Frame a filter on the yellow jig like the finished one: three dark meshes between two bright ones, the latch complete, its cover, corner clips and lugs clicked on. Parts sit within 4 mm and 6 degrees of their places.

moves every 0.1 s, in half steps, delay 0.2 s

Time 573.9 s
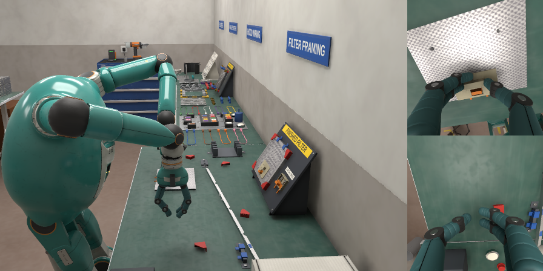C517 R475639506500600500600500507013t500485646i512514646m488515646e424554459 L461657624500600503477503403025t500524645i512489643m488473647e453551679

Lt500491498i500498501m500515496
Lt500492498i500498501
Lt500491498i500499501
L500504500
L500508500t500492498i500499500m500514496
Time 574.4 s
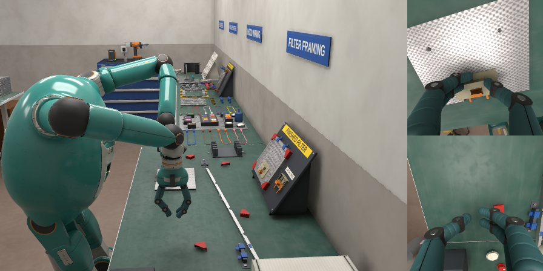C517 R475639506500600500600500507013t500485646i512514646m488515646e424554459 L461659624500600502477502403026t500524645i512487645m488473647e453552678

L499514502
L499520502t500493498i500499500
L499526502
L499530502t500487496i500503499m500517496
L498536504t500482494i500508497m500522495
Lt500481494i500508497m500524495
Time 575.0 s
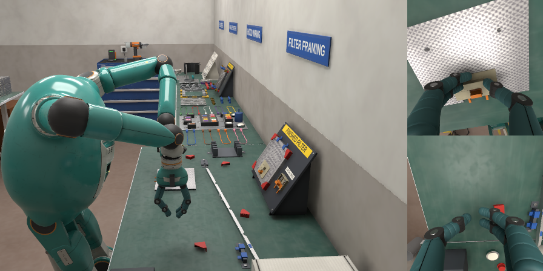C517 R475639506500600500600500507013t500485646i512514646m488515646e424554459 L461660624501600502477502403026t500522644i512486644m488471646e453552678

R504502502 L504502502500500500500t500482494
R504500502 L504502502
hold
hold
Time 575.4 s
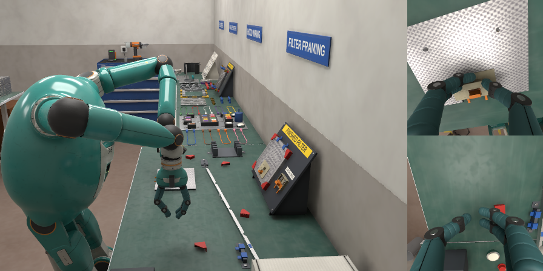C517 R475640506499600500600501507013t500485646i512514646m488515646e424554459 L461659623500600503477503403021t500520644i512493642m488470647e454552677

hold
Lt500488495m500518496
Lt500496499m500505499
Lt500501500i500499500m500499500
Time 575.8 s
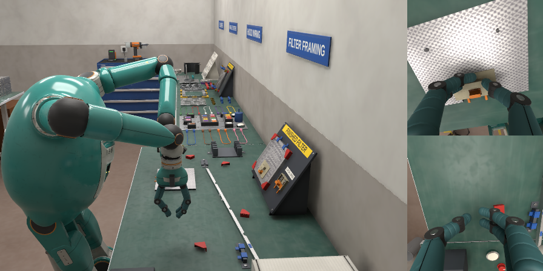C517 R475639506500600500600500507013t500485646i512514646m488515646e424554459 L461659623501600503477503403021t500520644i512494641m488470647e454552678

Lt500502500i500497500m500498500
Lt500504500i500496500m500497500
Lt500505500i500493501m500496500
Lt500510501i500482504m500492500
Lt500511501i500482504m500491500
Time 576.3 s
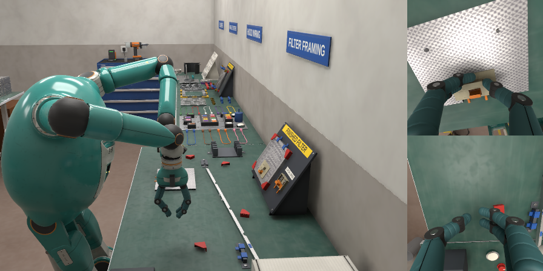C517 R475639506500600500600500507013t500485646i512514646m488515646e424554459 L461659623501600502477503403025t500522644i512492641m488469647e453552678

Lt500512501i500484503
Lt500510502i500491502m500494501
L498500499t500509502i500495501m500496500
L498494499t500502501i500497501m500504500
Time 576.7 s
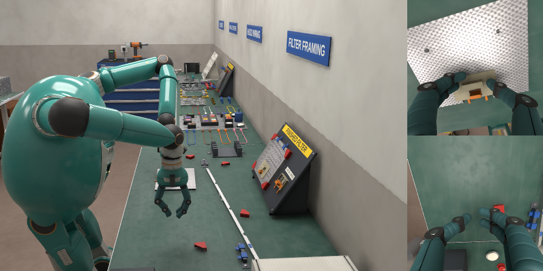C517 R475639506500600500600500507013t500485646i512514646m488515646e424554459 L462660623501600502477502403044t500530644i512475645m488462646e453552678

L499484502t500498500m500505500
L499470502
L498464504499500502500m500505500
L500468504m500501500
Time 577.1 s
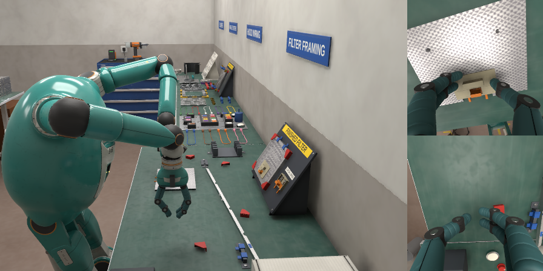C517 R475639506500600500600500507013t500485646i512514646m488515646e424554459 L461658624501600502477502403051t500535646i512470647m488463647e453551679

L499478502t500492499i500506499m500506499
L500488500t500499500i500499500m500503500
Lt500501500i500499500
hold
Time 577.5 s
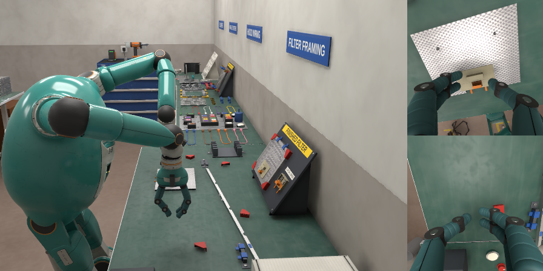C517 R475639506500600500600500507013t500485646i512514646m488515646e424554459 L461651624500600501477501403046t500531645i512470647m488466647e450547681

hold
hold
R506502506500510500500t500496500i500504500m500503500 L500494516
R512504511500522500500 L501484537e478482529
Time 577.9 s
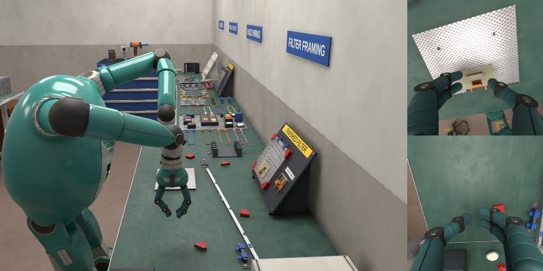C517 R475639506500600500600500507013t500485646i512514646m488515646e424554459 L461651624500600502477502403045t500532645i512470647m488469647e450547681

R519506519500536500500 L500470564
R526508528501548498500 L499460586
R533510536499562497500 L499458598
R539512542499574497500 L502454601
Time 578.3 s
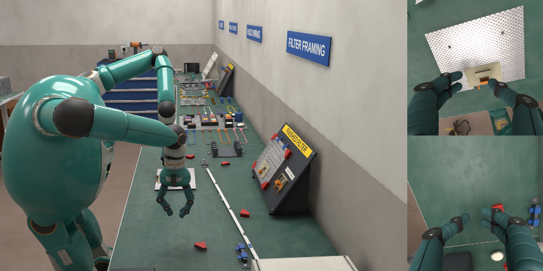C517 R478640508500600500600500492019t500481646i512518646m488517646e427554460 L461647632500600502477502403045t500532645i512469647m488469647e445543688

R543512546501580498500e555510537 L502454601e410482574
R545514547500582500500e555508541 L499454602e407486566
R543512546498582499500 L499454602e406494560
R543512546496582498500 L501452603500500500500e408504552
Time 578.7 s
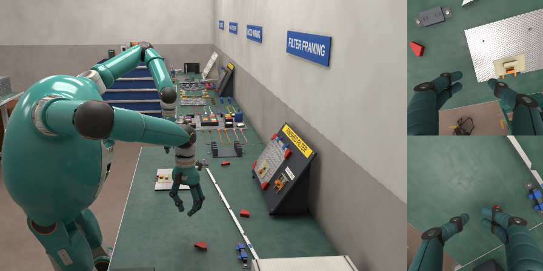C517 R486642517501600499582499443020t500481646i512518646m488518646e437557467 L461637653500600501477501403045t500532645i512469647m488469647e427539706

R543514546498582499500 L501454603e413510544
R545512547499584497500 L501452603e420512534
R544512544498582499500 L501454598
R546512545498582499500 L502456592
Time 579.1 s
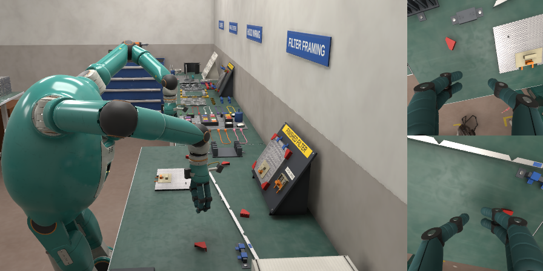C517 R495645527500600497535497406020t500481646i512518646m488518646e448560477 L461627676500600500477501403045t500532645i512469647m488469647e406540718

R546514545498582499500 L500468571499500502500
R544514544497582501500 L502480547
R544514544497584501500 L501490523
R544512544497582501500
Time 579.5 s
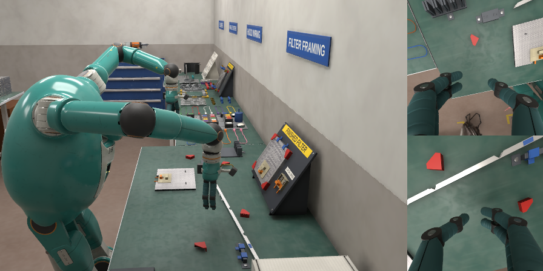C517 R505648537498600495475495403020t500481646i512518646m488518646e458564489 L461618695500600500477500403045t500532645i512469647m488469647e394543722

R544512544499582502500
R542512544499580502500
R535512537499566502500
R529510530500554500500
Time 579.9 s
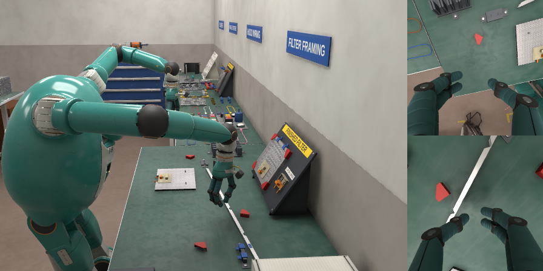C517 R515650546494600496423492437020t500481646i512518646m488518646e464569503 L461617698500600500477500403045t500532645i512469647m488469647e393543723

R523506521500540500500
R515504515500528500500
R507502508500514500500
hold
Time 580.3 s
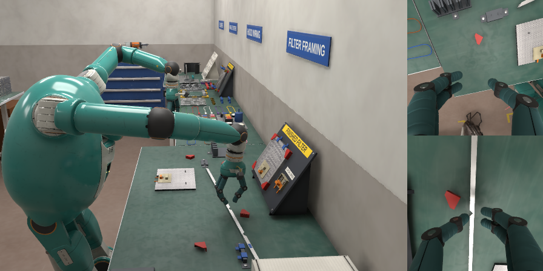C517 R521653553491600498404491474020t500481646i512518646m488518646e467573514 L461617698500600500477500403045t500532645i512469647m488469647e393543723

hold
hold
R499512493
R500526487499500497500
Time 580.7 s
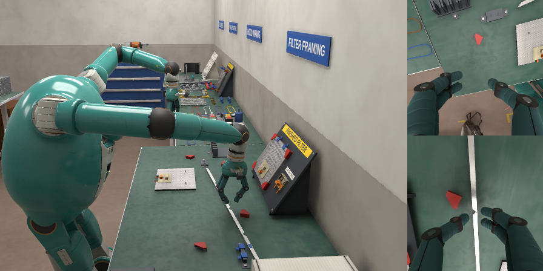C517 R522653554491600499402491480020t500481646i512518646m488518646e468573515 L461617697500600500477500403045t500532645i512469647m488469647e393543723

R500536484
R499538486
R499534490
R500526496
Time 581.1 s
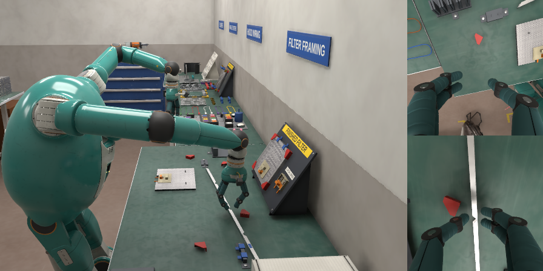C517 R522658552492600498402492480020t500481646i512518646m488518646e467576514 L461617697500600500477500403045t500532645i512469647m488469647e393543723

R500516500
hold
hold
Rt500504500i500496500m500496500
